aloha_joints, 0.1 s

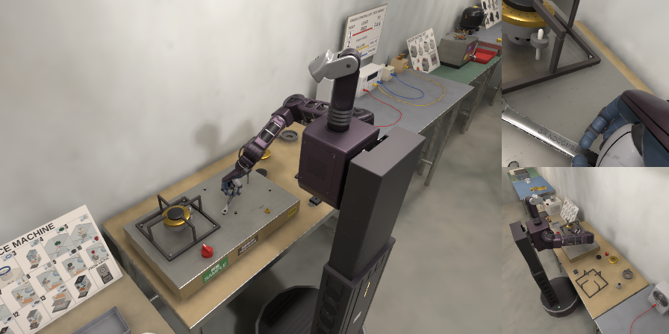R joints 79 16 -109 111 44 -55 91, 386 112 122, -27 17 -95, 88 45 -17, 4, tips 14 25 91, 16 45 92, 5 38 54, -9 35 48, -18 35 44. Torso joints 744. Base. Camera -375 757 1030, 56 -56 -61, -70 -71 0
[1.376, 0.280, -1.908, 1.936, 0.763, -0.952, 1.592, 0.05, 0.014, 0.025, 0.091, 0.016, 0.045, 0.092, 0.005, 0.038, 0.054, -0.009, 0.035, 0.048, -0.018, 0.035, 0.044, 0.744, 0.000, 0.000, 0.000]

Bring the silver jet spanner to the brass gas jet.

[1.345, 0.275, -1.932, 1.893, 0.748, -0.902, 1.598, 0.01, 0.015, 0.028, 0.089, 0.016, 0.040, 0.090, 0.005, 0.038, 0.054, -0.009, 0.036, 0.048, -0.018, 0.034, 0.044, 0.745, 0.000, 0.000, 0.000]
